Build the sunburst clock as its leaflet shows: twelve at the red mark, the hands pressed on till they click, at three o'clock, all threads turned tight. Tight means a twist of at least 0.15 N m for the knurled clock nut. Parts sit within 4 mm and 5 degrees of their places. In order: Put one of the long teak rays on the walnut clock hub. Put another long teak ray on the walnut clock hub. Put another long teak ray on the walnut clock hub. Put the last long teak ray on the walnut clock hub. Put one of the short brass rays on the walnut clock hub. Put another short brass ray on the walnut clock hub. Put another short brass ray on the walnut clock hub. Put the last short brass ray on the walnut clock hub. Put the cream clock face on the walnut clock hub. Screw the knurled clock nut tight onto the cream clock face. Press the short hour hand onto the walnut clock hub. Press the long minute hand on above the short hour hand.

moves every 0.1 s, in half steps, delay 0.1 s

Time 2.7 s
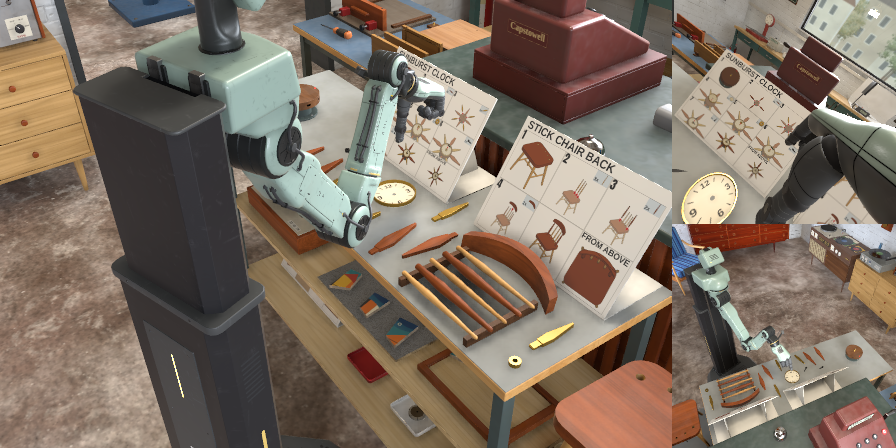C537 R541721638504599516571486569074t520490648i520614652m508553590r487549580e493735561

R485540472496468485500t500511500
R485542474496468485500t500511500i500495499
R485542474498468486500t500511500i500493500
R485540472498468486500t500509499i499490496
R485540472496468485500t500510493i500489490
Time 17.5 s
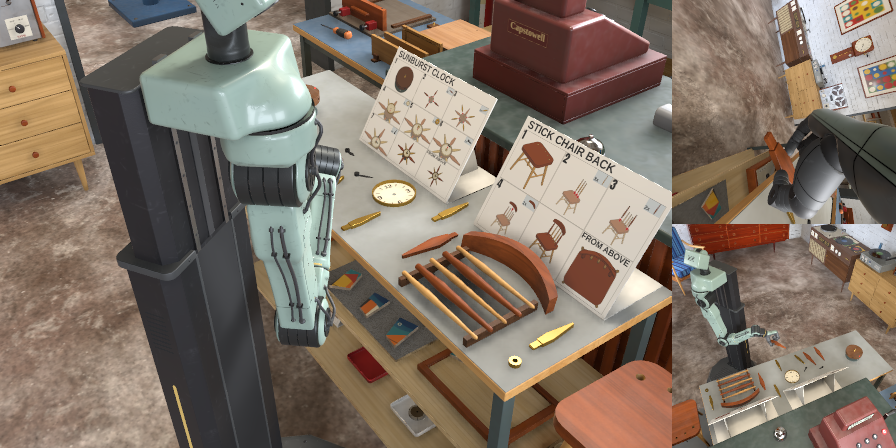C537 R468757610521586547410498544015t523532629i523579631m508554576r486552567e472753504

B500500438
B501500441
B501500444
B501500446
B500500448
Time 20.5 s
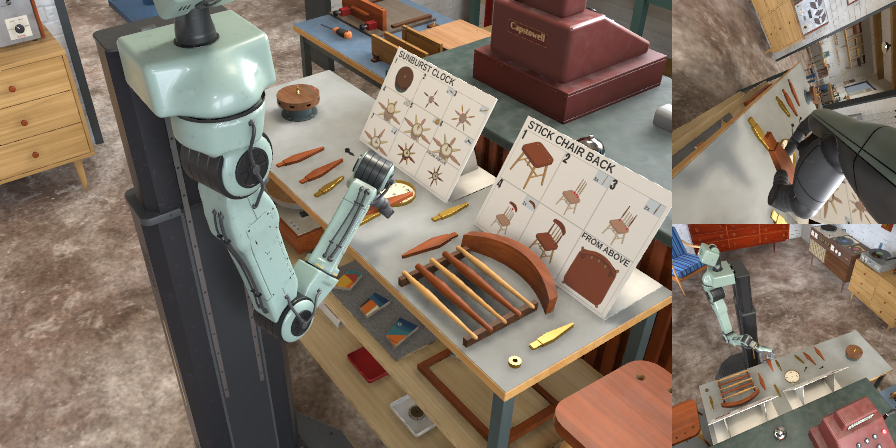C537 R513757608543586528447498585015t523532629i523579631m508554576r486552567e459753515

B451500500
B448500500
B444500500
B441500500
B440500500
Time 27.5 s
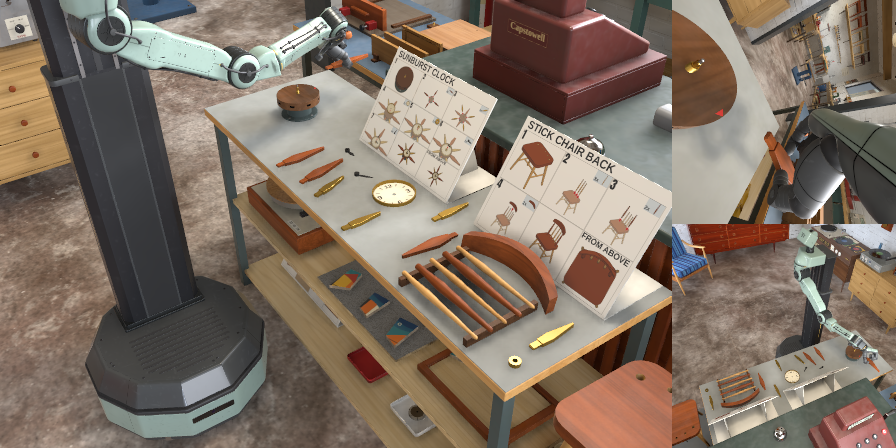C537 R496750800545584529446500584016t523532629i523579631m508554575r486552567e424707706

R485540492
R472576483
R472574483t500507497i502492496m500500501
R479546488i501493497
R483532490t500506497
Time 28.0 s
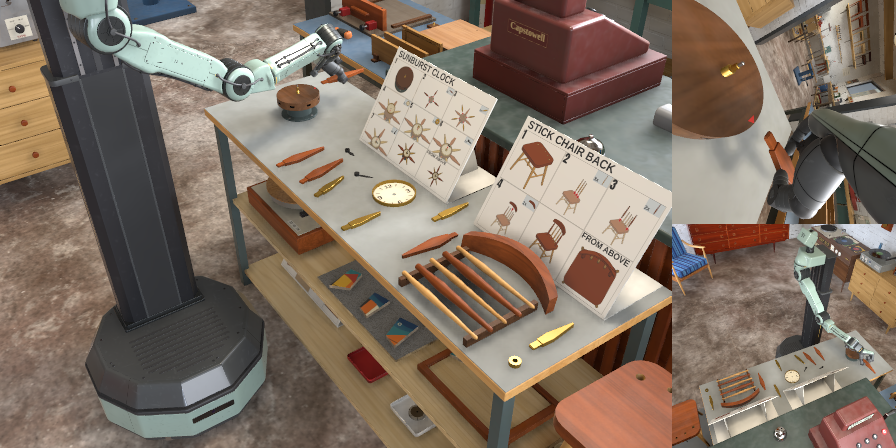C537 R491763797545584529446500584016t523532629i524579631m508554575r486552567e420715703

R487524492
R493514495
R496506498
hold
R500500500
hold
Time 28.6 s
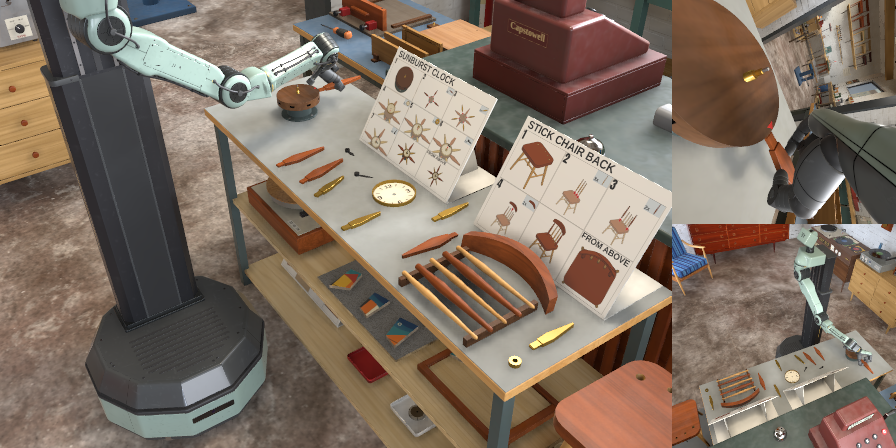C537 R489768796545584529446500584016t523532629i523579631m508554576r486552567e417719701

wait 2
R498500498
R494500495498498500500
R493500493
R494498495
R494500497
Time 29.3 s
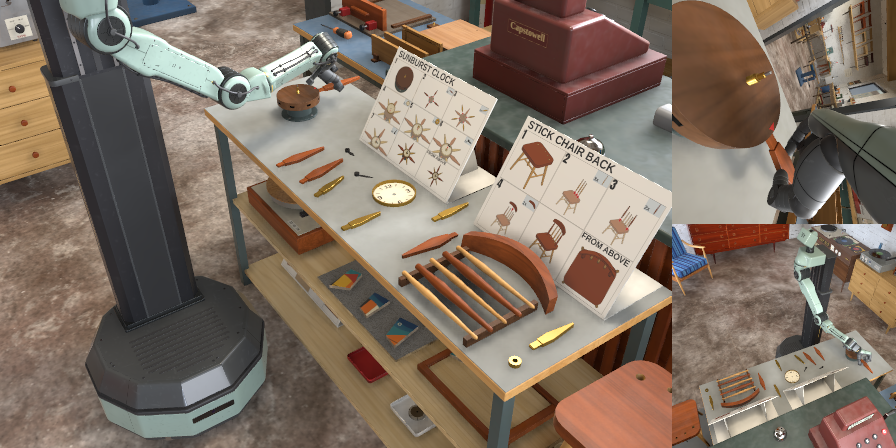C537 R488768795545584529445501584016t523532629i523579631m508554576r486552567e416720700

R496500498
R496500498
R496500498
R494500497
hold
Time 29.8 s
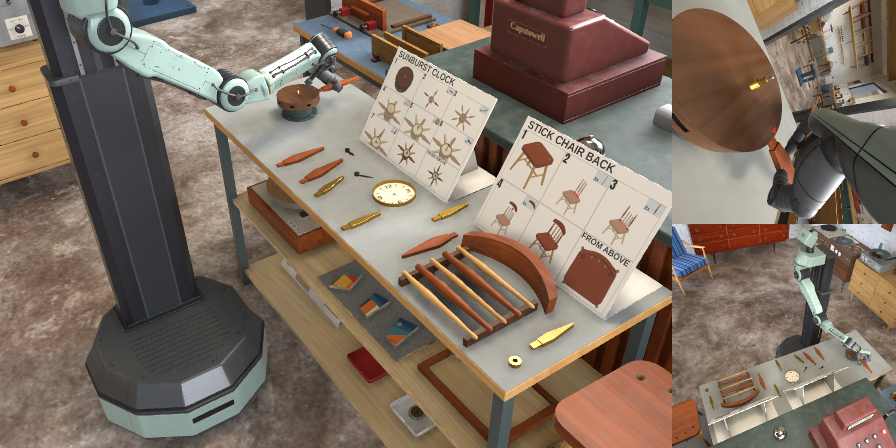C537 R487768794545584529445501584016t523532629i523579631m508554576r486552567e415721699

R494498497
R493498495
R491500495
R491502495
R491500495
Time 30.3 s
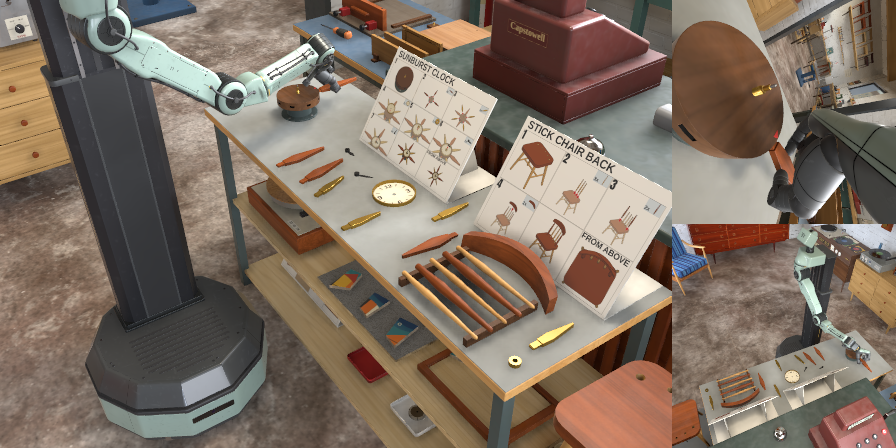C537 R485768793545584529445501584016t523532629i523579631m508554576r486552567e414723698

R491500495
R493500495
R493500495
R493500495
R493498495
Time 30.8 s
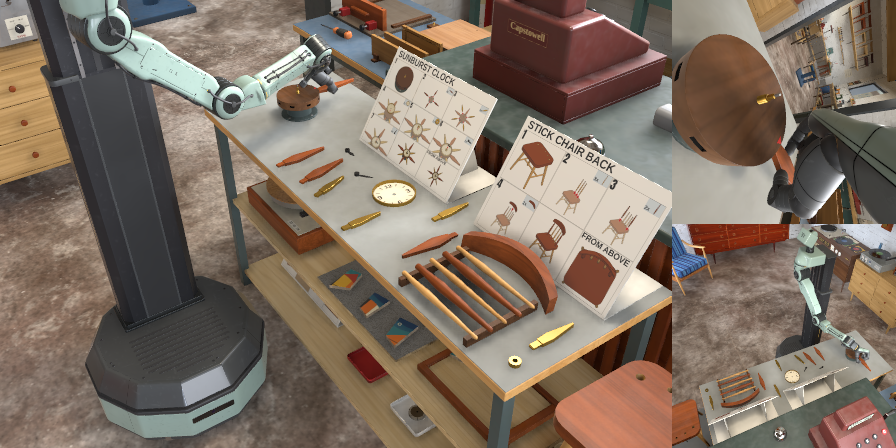C537 R483768792545584529445501584016t523532629i523579631m508554576r486552567e412725697

R494498497
R500500500t500508497i502490496
R500500500t500509496i502489495
hold
hold
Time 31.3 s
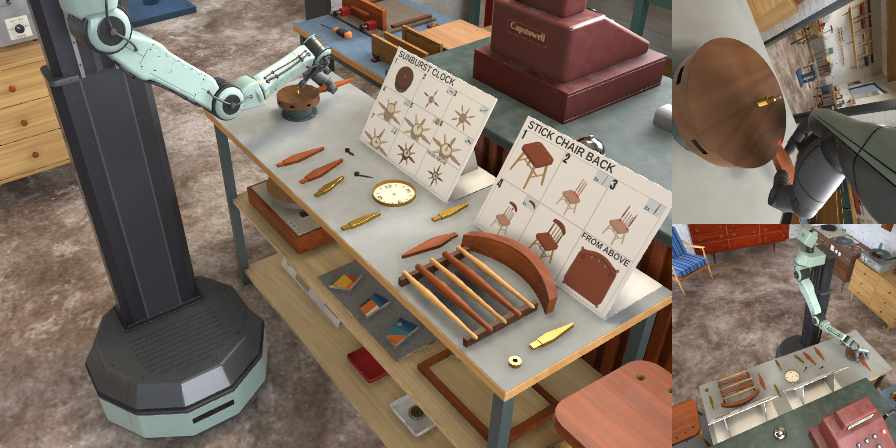C537 R482768792545584529445501584015t522532629i523579631m508554576r486552567e412726697

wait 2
Rt500507497i501491496
Rt500503499i500497499
Rt500499500i500501500
hold
Rt500498500i500501500
Ri500501500
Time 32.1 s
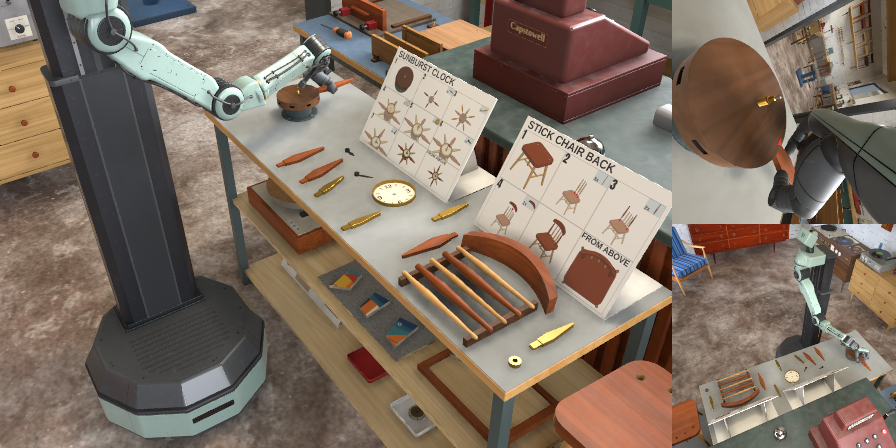C537 R482768792545584529445501584017t522531629i523580631m508554576r486552567e412726697

Rt500497500i500503500
Rt500495500i499506500m500499503r500499503
Rt500496500m500498508r500499506
Rm500498509r500499506
Rm500499508r500499507
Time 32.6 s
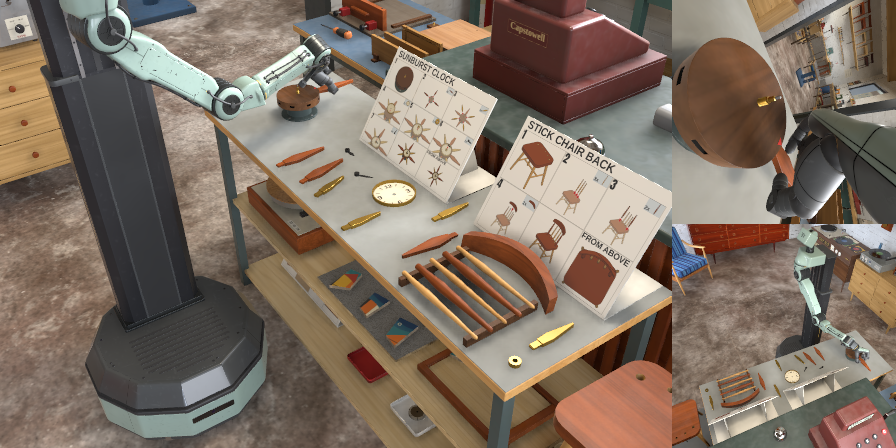C537 R482768792545584529445501584024t522526629i522586631m508553579r486551570e412726697

Rm500500506r501499506
R500500500m500501504r501499505
Rr500499504
Rr500499502
R500496500m500500501
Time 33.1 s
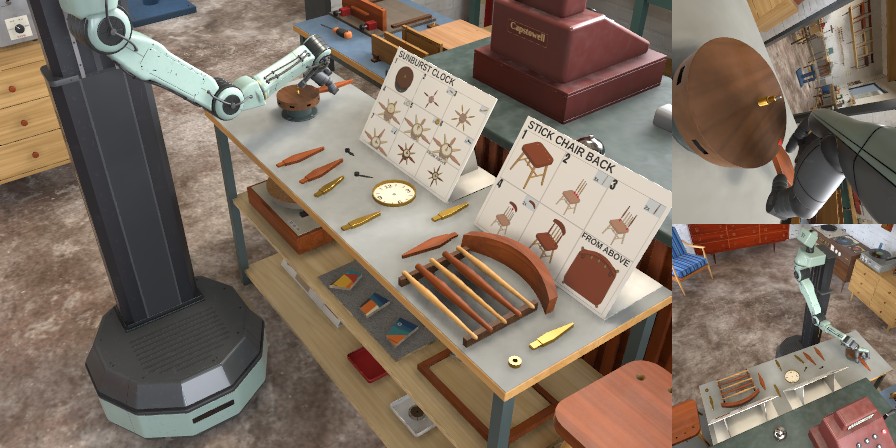C537 R482768792545584529445501584025t522526629i522587631m508552589r487549579e412726697

R500476496
R503452488
R508448465
R515456437
R514468417
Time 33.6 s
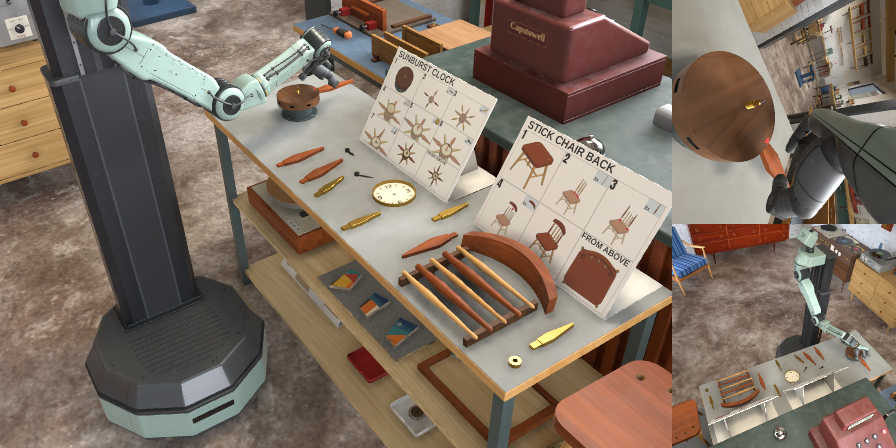C537 R484759786546584529445501584025t522526629i522587631m508552590r487548580e413727693

R509476408500500502500
R497486405
R485496402500500502500
R477502401500498504500
R477506401
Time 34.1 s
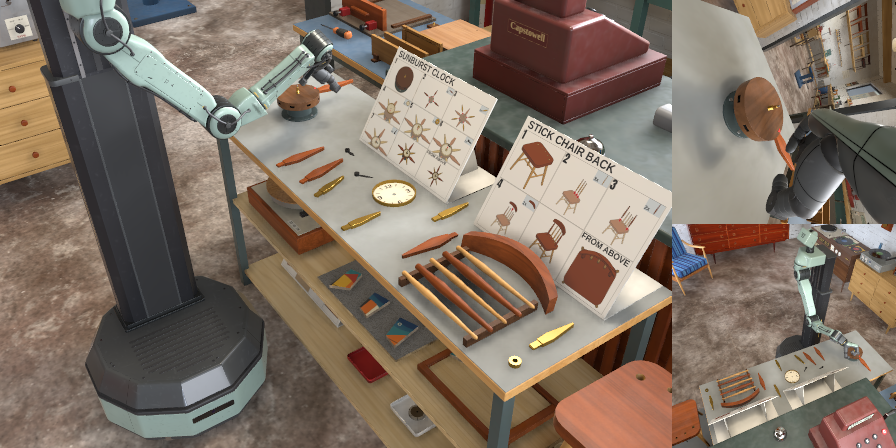C537 R484754763545584530445500584025t522526629i522587631m508552590r487548580e410734682

R475510403
R473516404
R470522408
R468528410
R464536413498500504500
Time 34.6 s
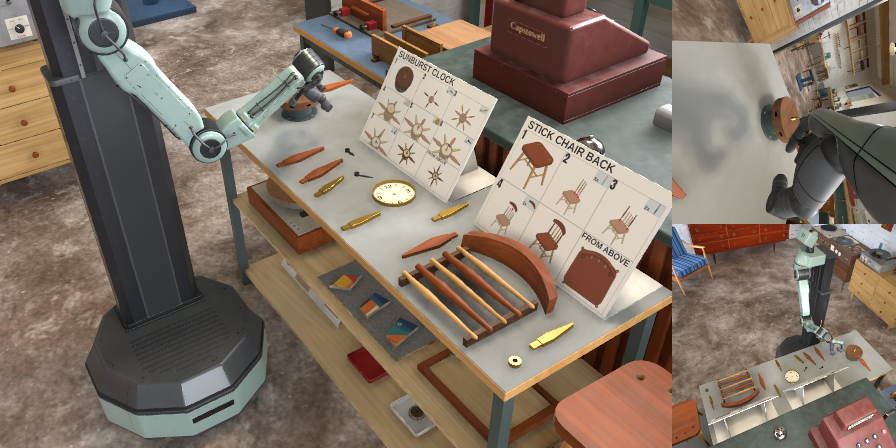C537 R477757737544584530445499583025t522526629i522587631m508552590r487548580e401743668

R463542415
R461544417
R463544421500500502500
R467538436
R475530451
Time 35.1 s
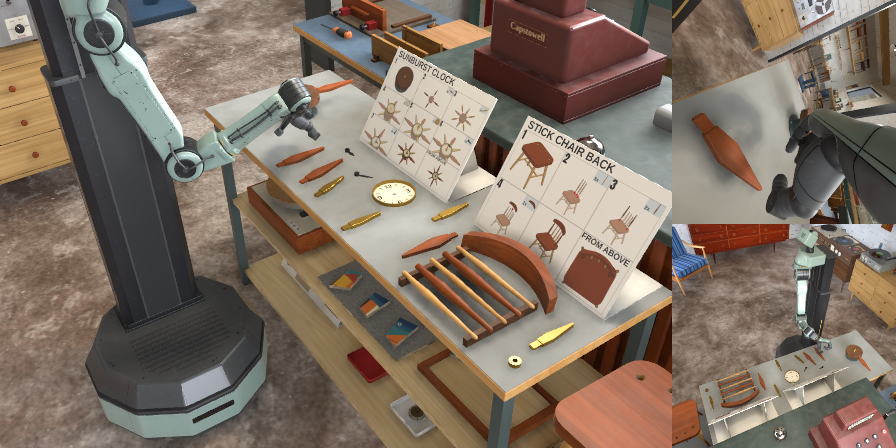C537 R466768712543585530445498583025t522526629i522587631m508552590r487548580e384751656

R485520470
R493510487
R498502496
hold
hold
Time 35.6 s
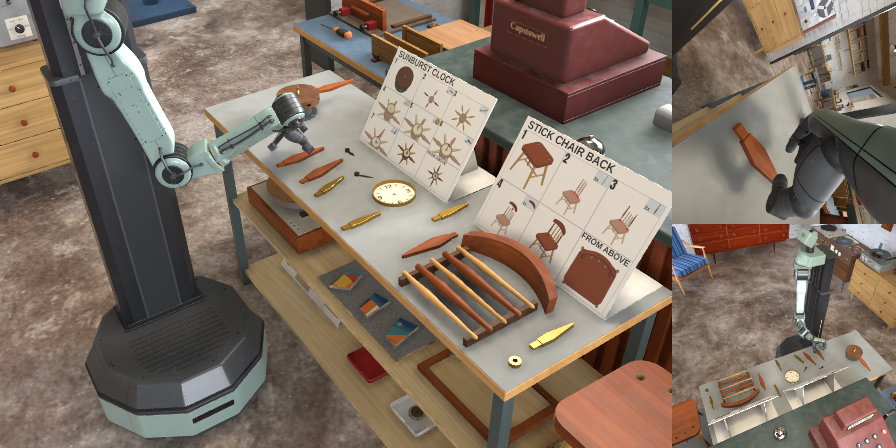C537 R464771707543585530445498583025t522526629i522587631m508552590r487548580e381752655

hold
hold
R498518498
R496534496500500502500
R494536495
R496530498
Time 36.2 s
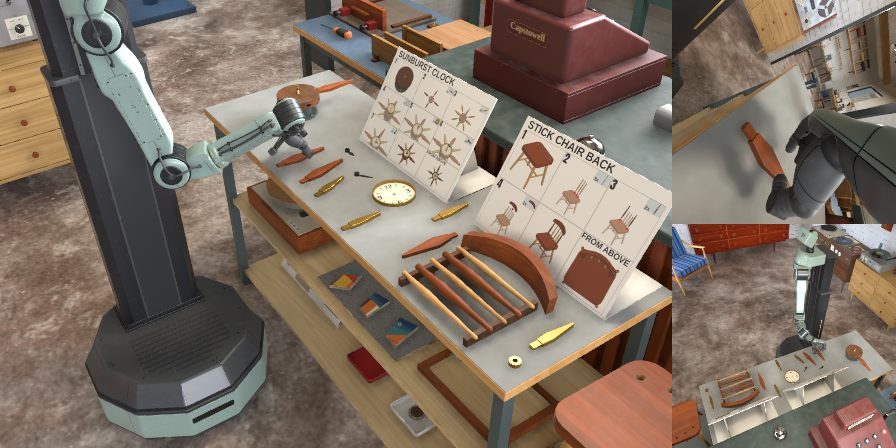C537 R463777706542586530444498583025t522526629i522587631m508552590r487548580e379752654

R498526500
R498522500
R500512500
hold
Rt500502500i500498500
Rt501505500i501495500
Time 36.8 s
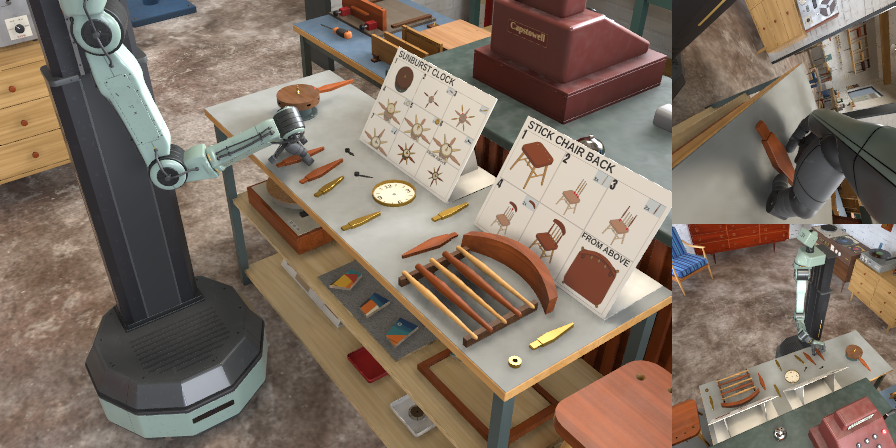C537 R463781706542586530445498583024t522526629i522587631m508552590r487548580e378752654

hold
Ri501495500
R500504498t500502500i500495500
Ri501495500
Rt500502500i501495500
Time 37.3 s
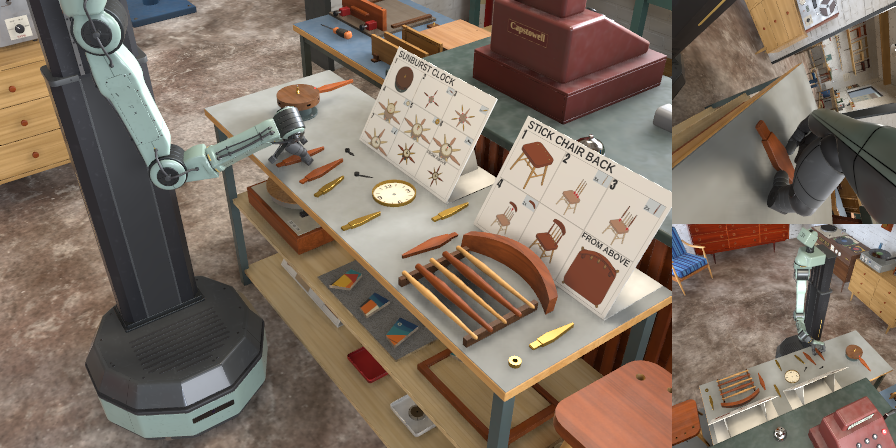C537 R463781706542586530445498583016t522531629i523580630m508552590r487548580e378752654

Rt500503500i500495500
Rt500499500i500499500
Rt501504498i501495498m500500498r500500499
Rt501509496i502490495m500499496r500500496
Rt502514495i503487494
R500500500i502488495m500500496r500500496
R500492500t501513496i502487495m500500496r500500497
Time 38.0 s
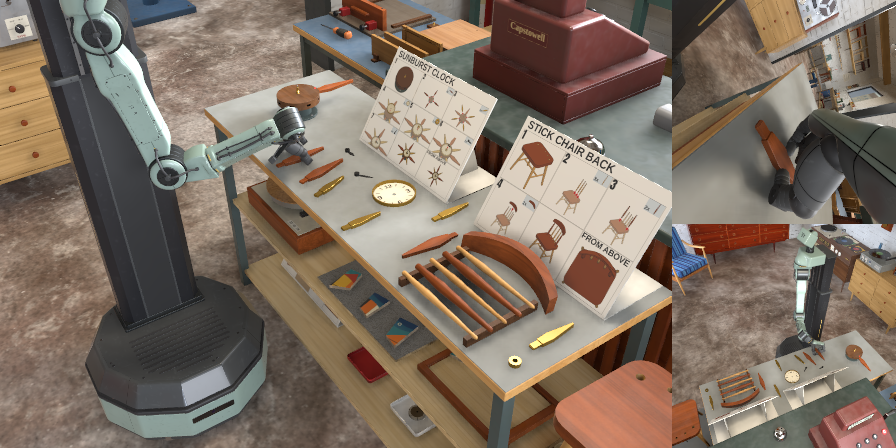C537 R463781706542586530445498583012t522534627i524577629m508552586r487548576e378752654

R500480500t501511496i501488496m500500496r500500497
R500466500t500507498i501492498m500500496r500500497
R500462500t501505498i501494498m500500496r500501497
R500476500m500500496r500501497
R500492500m500500497r500501497
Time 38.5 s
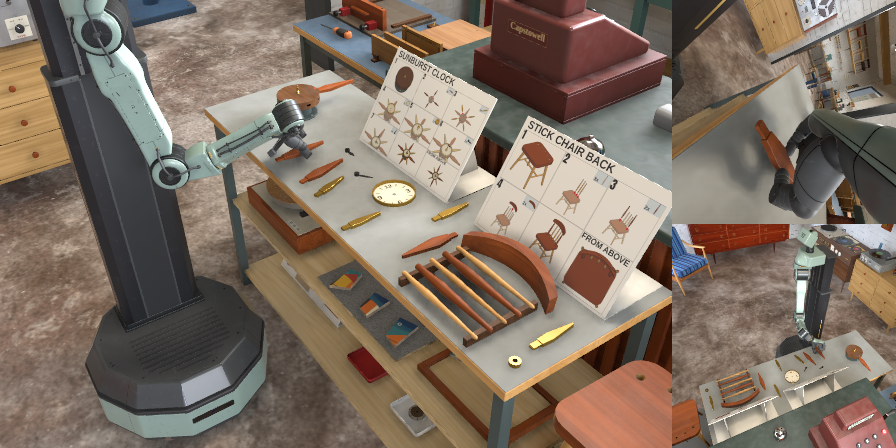C537 R463774706542586530445498583012t523534628i523578630m508552580r487549571e380752654

Rt500505498m500501497r500501497
hold
R500498502500504500500
R505496511500516500500m500501499r500502499
R512496521500528500500
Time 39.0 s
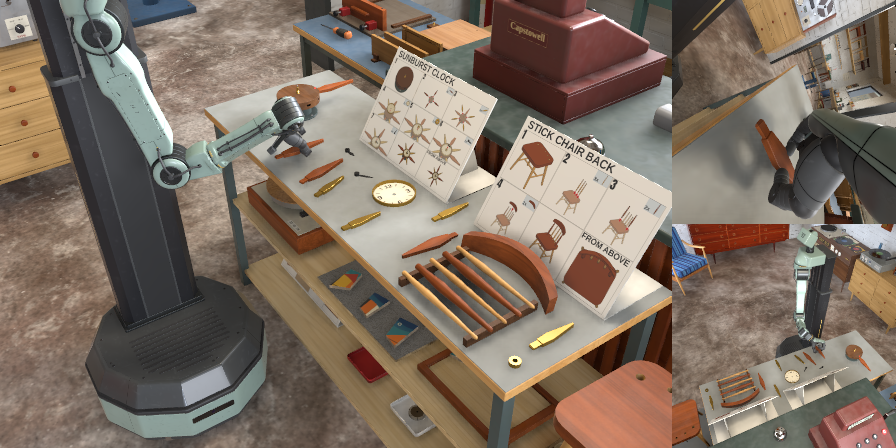C537 R463774706542586529446498584012t523534628i523578630m508553576r487550568e379752654

R513494526500534500500i501492497
R513492528500536498500t500507497i502491496
R513492528500536498500t500509497i502490496
R515494526500536500500t500510496i502488495
R515494526500536500500t501511495i502487494
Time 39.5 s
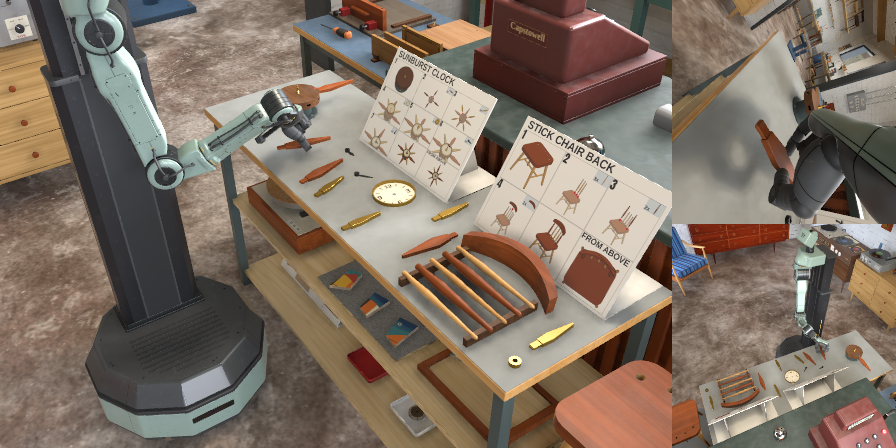C537 R467773712549586515474498596013t523534628i524578630m508554575r487552567e374753655

R515494526500534498500t501513495i502486494
R515494526500534498500
R515492528500536498500
R515492528500536498500
R515492528500534498500
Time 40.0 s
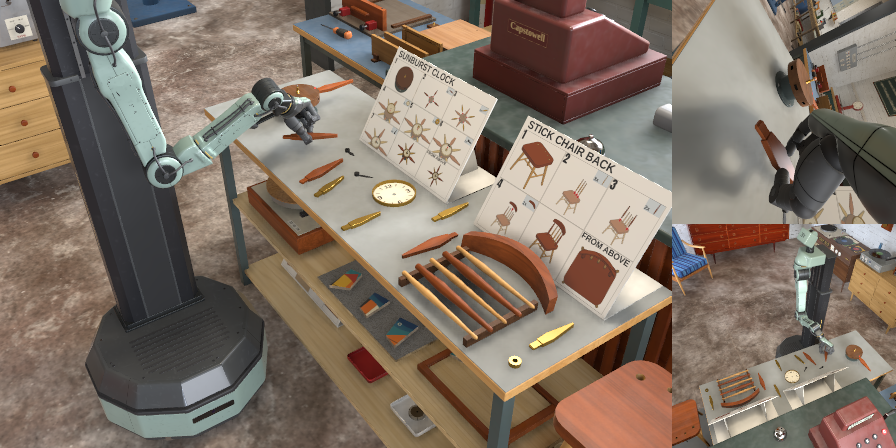C537 R472771719550586495511499599012t522534628i523577630m508554575r487552567e372753658

R515494526500534498500
R515494526500536500500
R517492528500536500500
R517492528500534498500
R517492526500534498500
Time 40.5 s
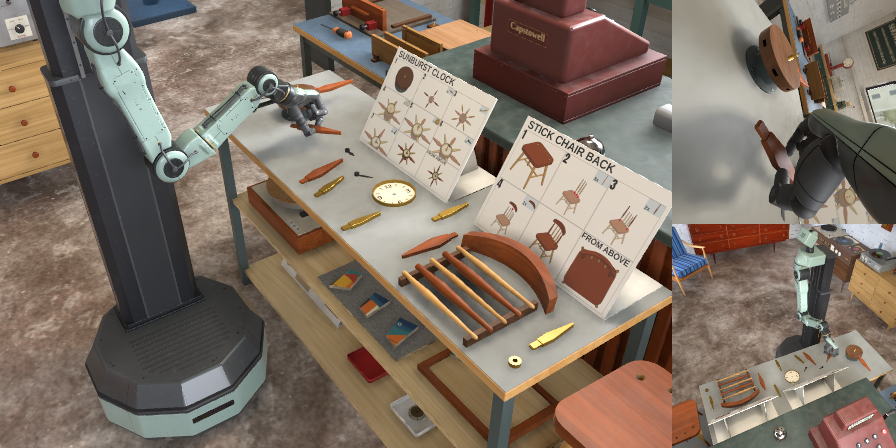C537 R475769725546586480540500591012t522534628i523577630m508554575r487552567e375752663

R515494526500534500500
R517494526500534500500
R517494526500534498500
R517492526500536498500
R515494526500534500500
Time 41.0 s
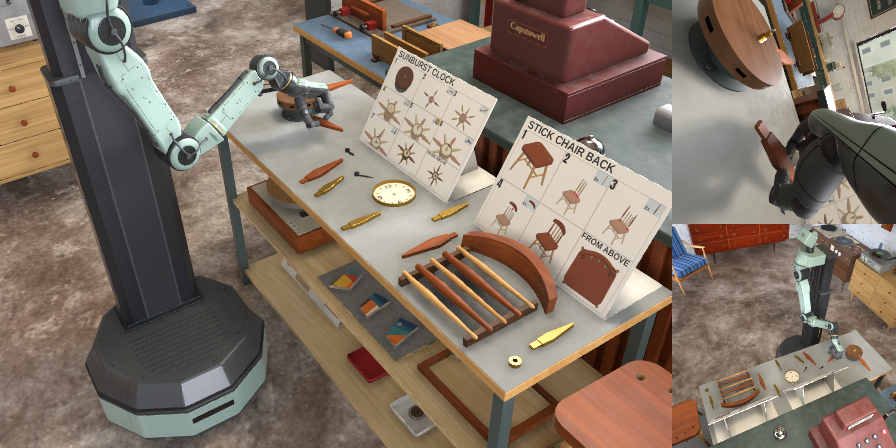C537 R480768732538586466568499573012t522534628i523577630m508554575r487552567e382749673

R511496527500530500500
R505498529498524500500
R495502530498512500500
R489504527500504500500
R490504517t501511495i502488495
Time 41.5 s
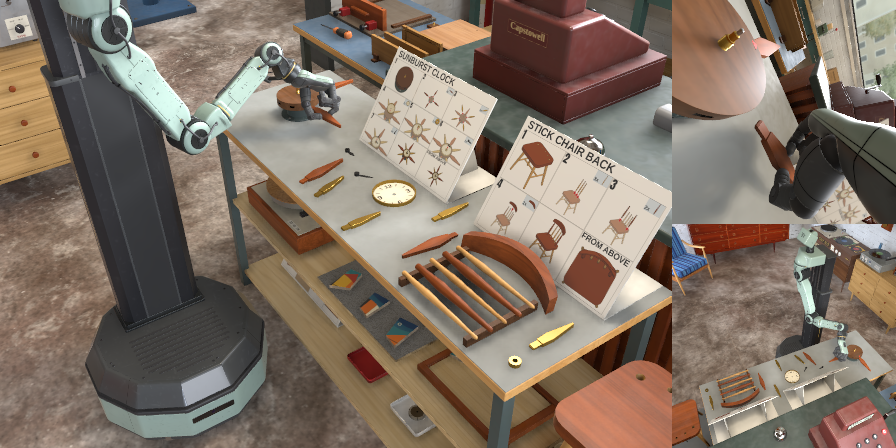C537 R481767739528586457584500554012t522534628i523577630m508554575r487552567e387744684

R495502507t501507497i501492497
Rt501505498i501494498
hold
hold
hold
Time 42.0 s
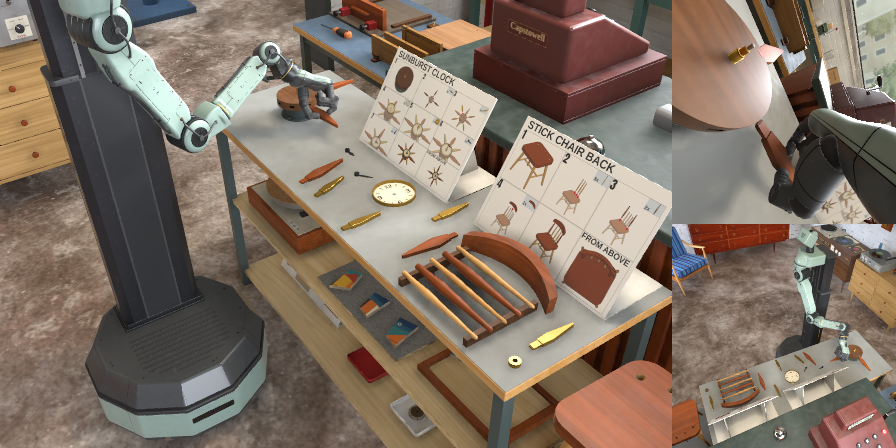C537 R480768741528586457584499554013t523534629i523578631m508554575r487552567e387744685

hold
R498500502
R495498506500500498500
R495498506
R496500504500502498500
R498500504
R498500504
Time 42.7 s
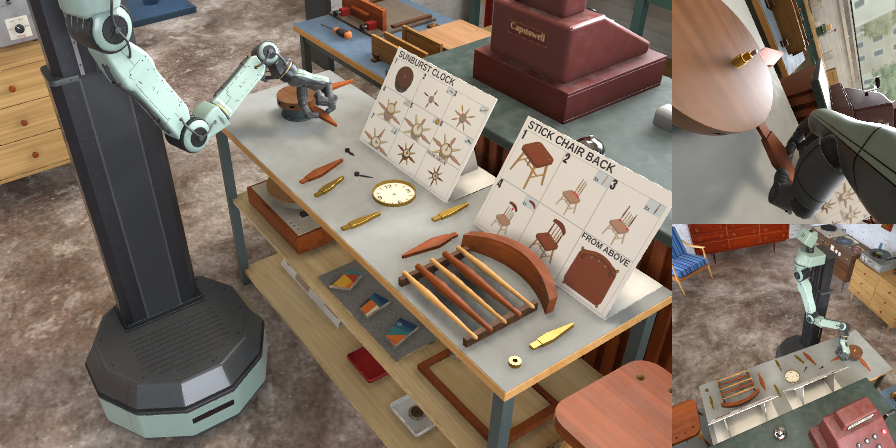C537 R479768743529586457585498553013t523534629i523578631m508554575r487552567e386744685

hold
R498500504
R498500504
R498498504
R497498506
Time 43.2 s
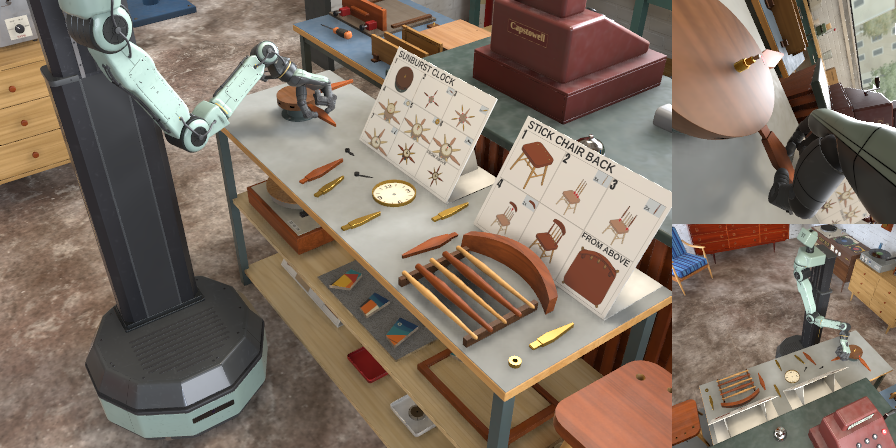C537 R479768743529586457585498553013t523534629i523578631m508554575r487552567e386744686

R495500507
R495500507
R495500509
R495500509
R495500509
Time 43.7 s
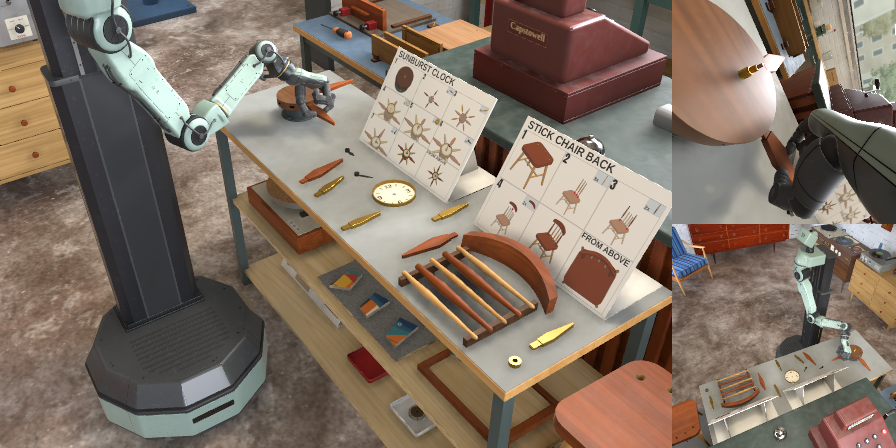C537 R477768746529586457585498553013t523534629i523578631m508554575r487552567e386743687

R495498507
R495500507
R495500507
R495500507
R495500506
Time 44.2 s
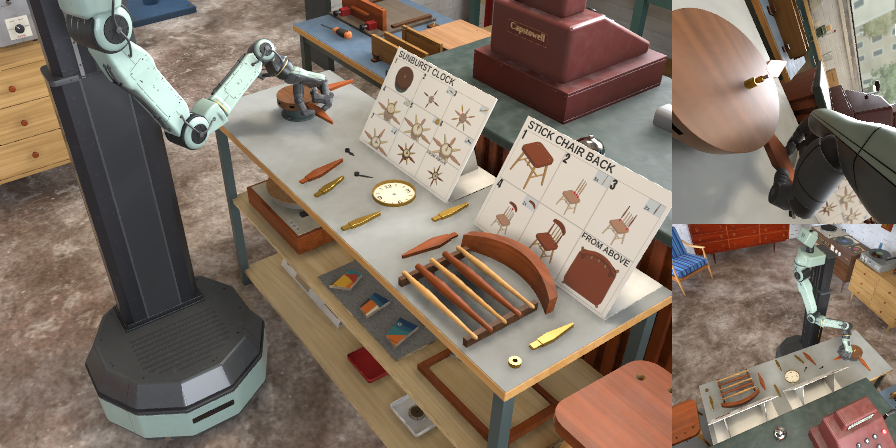C537 R476768748529586457585498553013t522534629i523578631m508554575r487552567e386743688

Rt500506497i502491496
R500500500t500508496i502490495
Rt500508497
hold
hold
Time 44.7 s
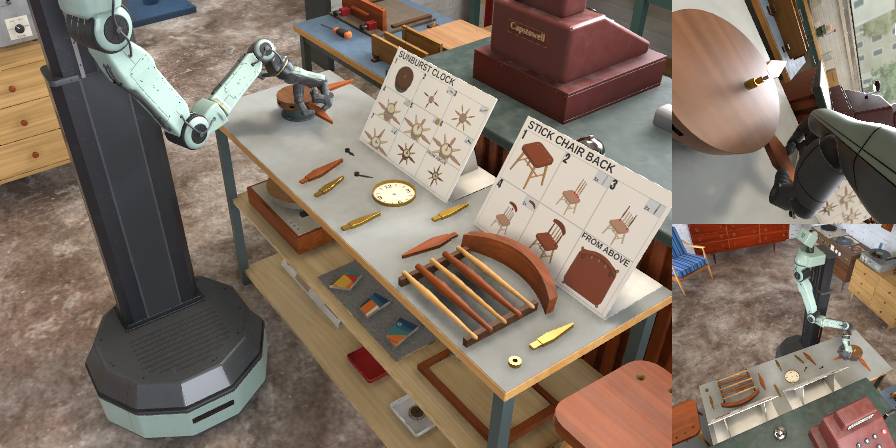C537 R476768748529586457585498553012t522534628i523578630m508554575r487552567e386743688

hold
hold
Rt501504498i501495498
Rt500500499i500499500
Rt500499500i500501500
Rt500499500
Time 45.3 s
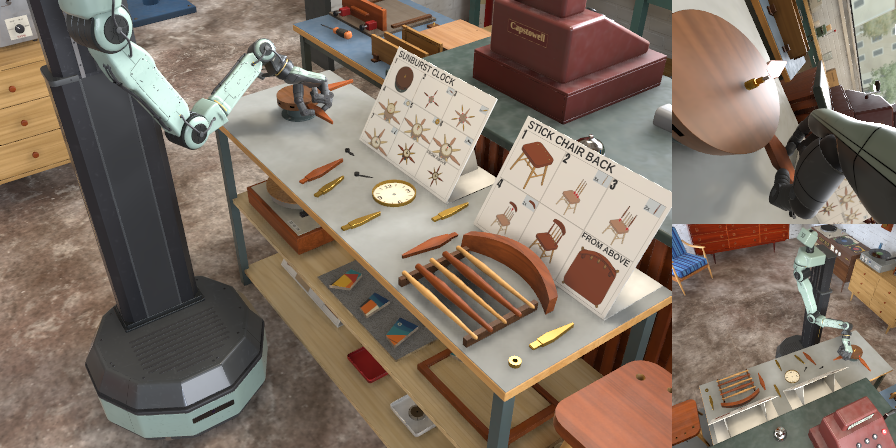C537 R476768748529586457585498553014t522533628i523579631m508554575r487552567e386743688

Rt500499500i500500499
Rt500498500i500501500
Rt500495500i499505499m500500501r500500501
Rt500491501i499508499m500499506r500498505
Rt500495500i499506500m500498509r500498506
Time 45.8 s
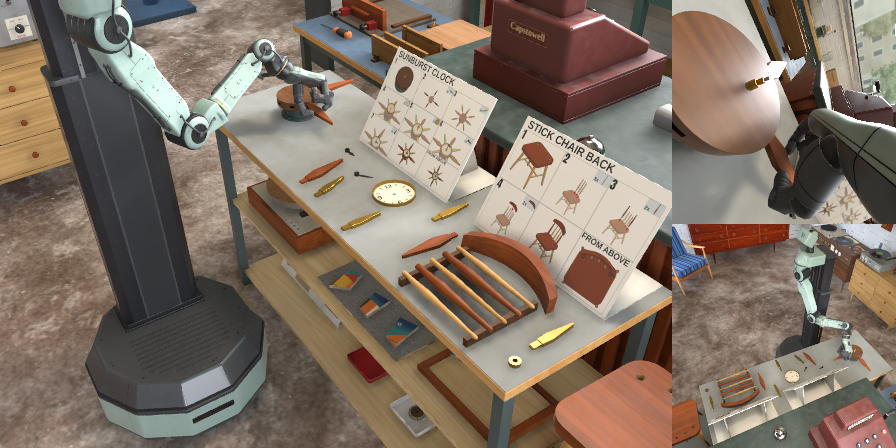C537 R476768748529586457585498553020t522530629i523582630m508554576r487552568e386743688

Rt501498500i500502500m500498509r500499506
Rm500500507r500499506
Rm500501505r500499506
Rt500501500r500498505
Rm500500502
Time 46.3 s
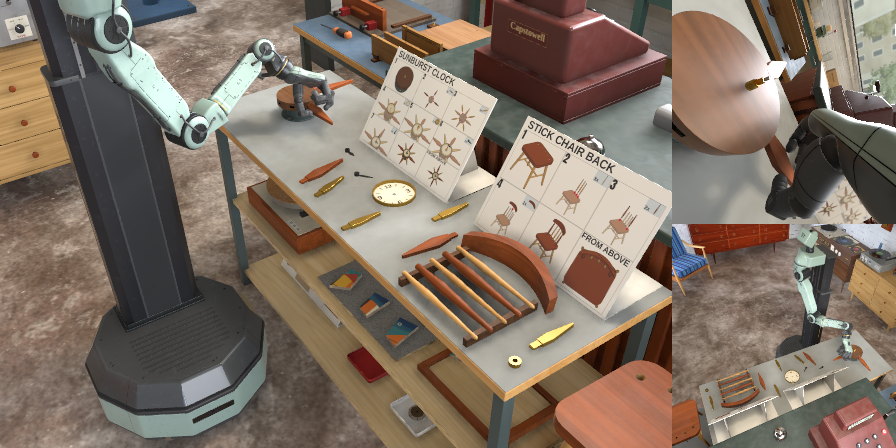C537 R476768748529586457585498553025t522526629i522586630m508553588r487549578e386743688

hold
R500486496
R503462492502502500500
R511456471506508499500
R525470440510516497500
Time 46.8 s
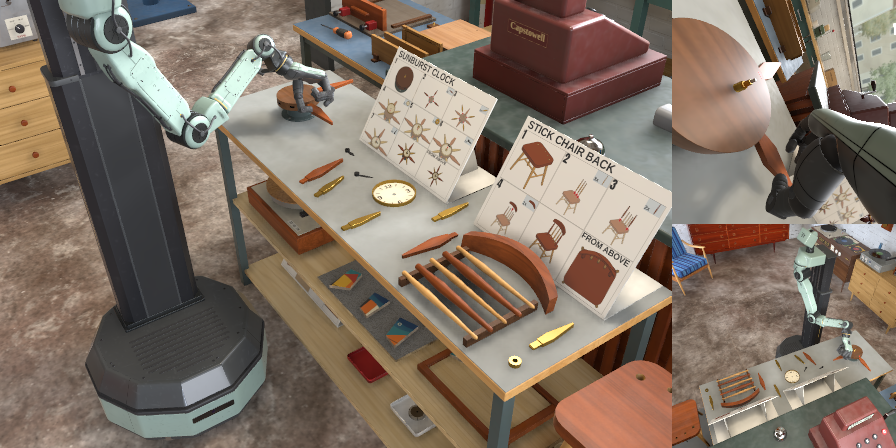C537 R477763747528586458585497552024t522526629i523586630m508552589r487548579e386743688

R534488415515522496500
R539496404519524496500
R540498400519526496500
R540500400517526494500
R540500400517526494500
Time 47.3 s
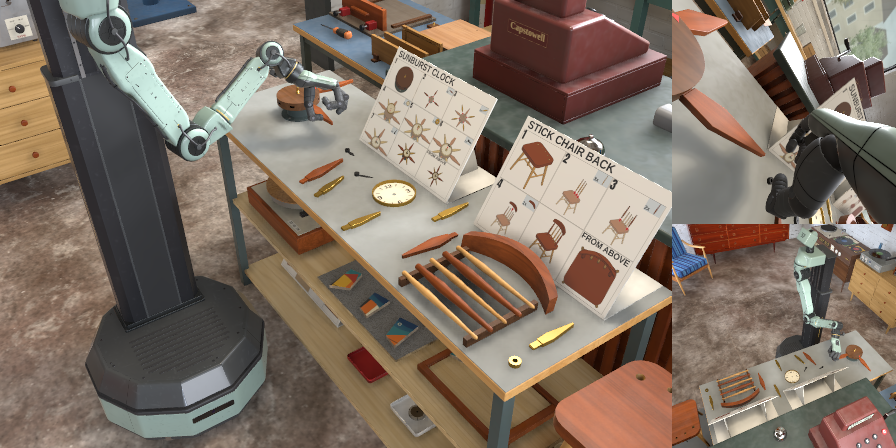C537 R486760723523591467594487531024t522526629i523586630m508552589r487548579e387746678

R542498400517528494500
R540500400519526494500
R540498400519526494500
R540498400517526494500
R540500400517526494500
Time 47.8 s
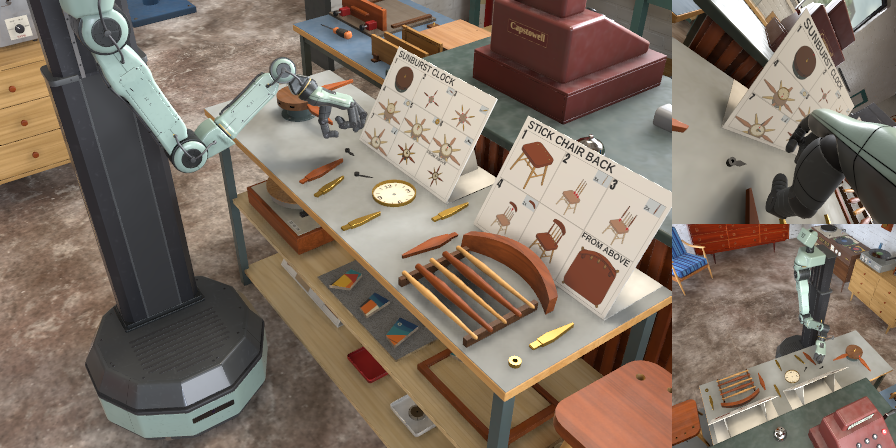C537 R499760693521596480598479501024t522526629i523586630m508552589r487548579e388749666

R540500400517526496500
R540498400517528494500
R540498400517528494500
R538500400517526494500
R538500398517526494500
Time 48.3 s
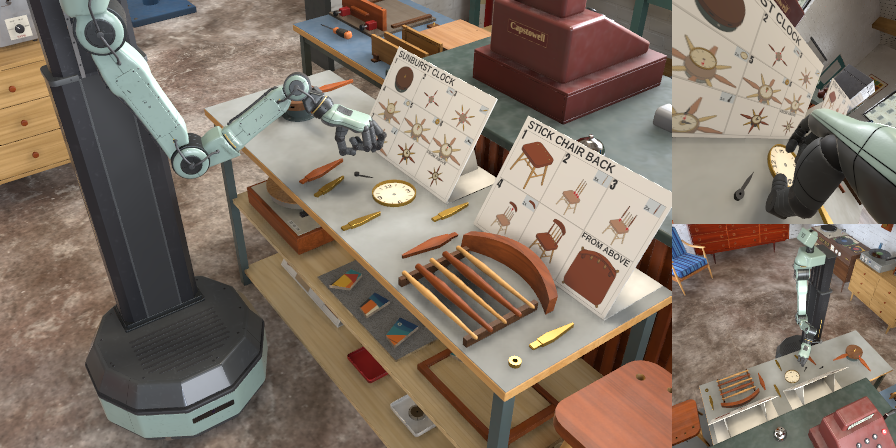C537 R510760666521597491594477473024t522526629i523586630m508552589r487548579e392748659

R538500400519526494500
R539502402519526494500
R537506402517526494500
R538508400517526494500
R537510402517526494500
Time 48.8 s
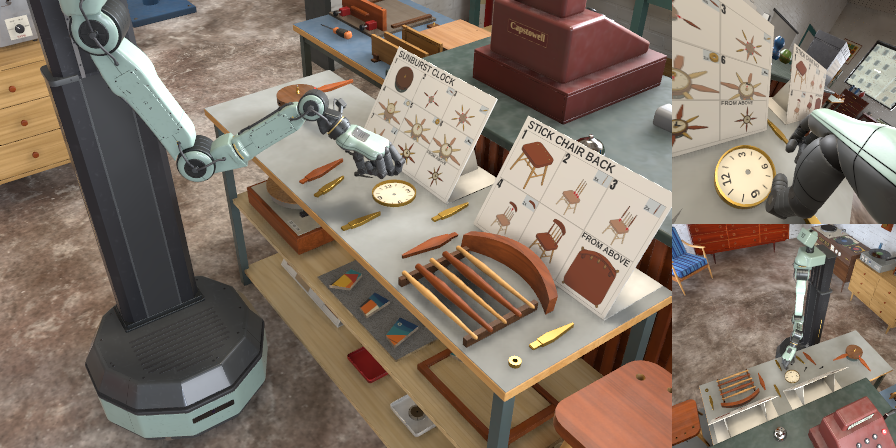C537 R520761641524597502584480449024t522526629i523586630m508552589r487548579e398746652

R537514402517528494500
R537518404517526494500
R537520404517526494500
R537524404517526494500
R537526404517526496500
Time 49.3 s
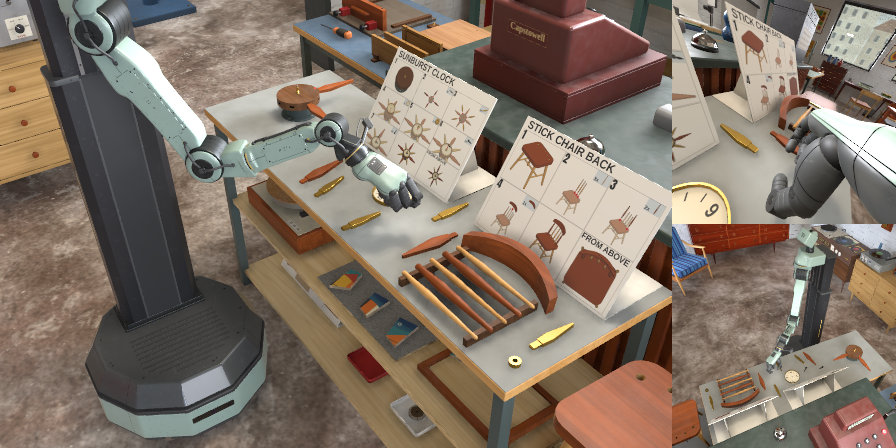C537 R532767612531594513566489426024t522526629i523586630m508552589r487548579e410739640

R537526406517526496500
R532522417515522494500
R526518434511518495500
R517512456506514497500
R509506477502508498500
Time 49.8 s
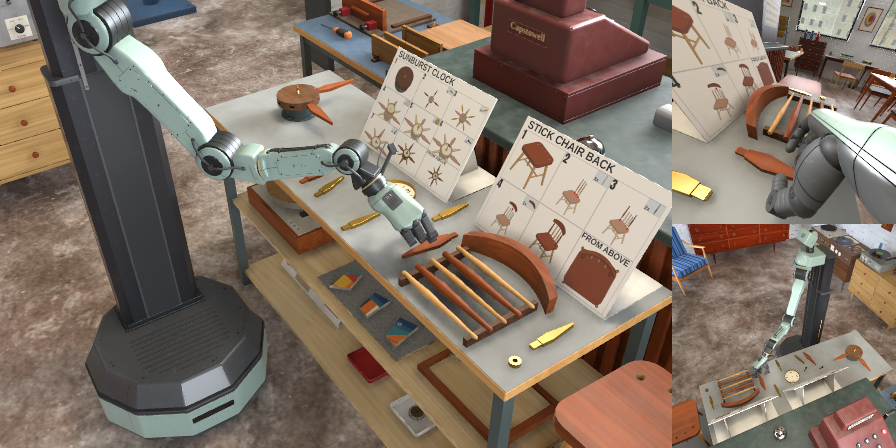C537 R540772592537591519550498414024t522527629i523586630m508552589r487548579e419731631

R505502494
hold
R500500502
hold
hold
hold
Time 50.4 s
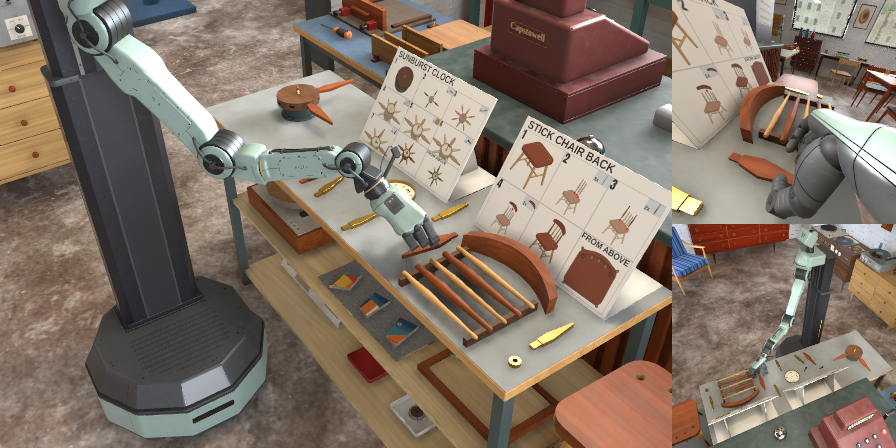C537 R541773591538591519549498413024t522526629i523586630m508552589r487548579e419731631

R513514508
R526530515502500500500
R526534515
R519530510
R509528505
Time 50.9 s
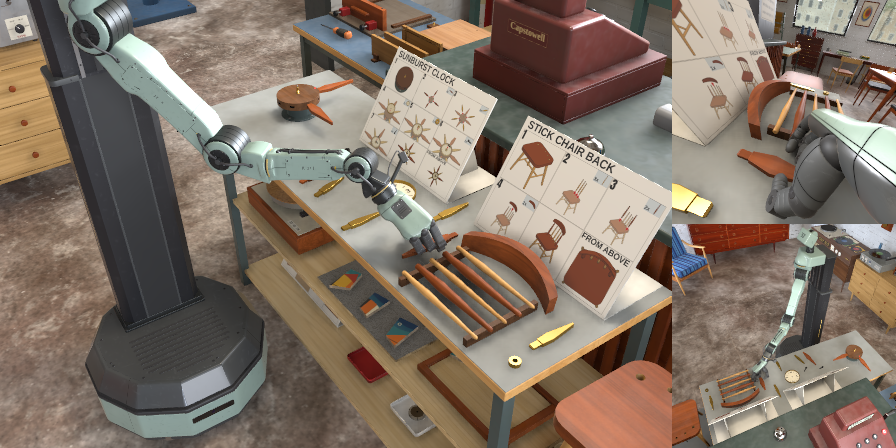C537 R546779593537591520550499413024t522526629i523586630m508552589r487548579e423728631

R504524502
R500516500
R498506500
hold
hold
hold
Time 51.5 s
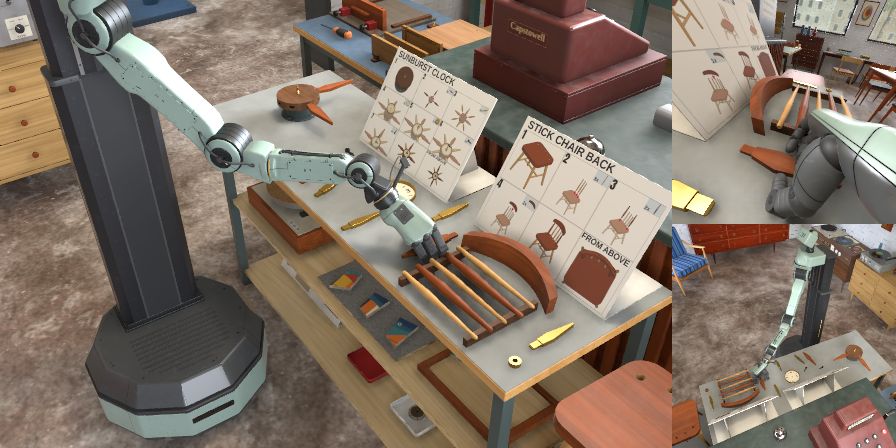C537 R547782594538591520550498413024t523527629i523586630m508552589r487548579e424727631

Rt499503500i500497500
Rt499505500i500495500
hold
Ri501495500
Rt500502500i501496500
Ri501496500
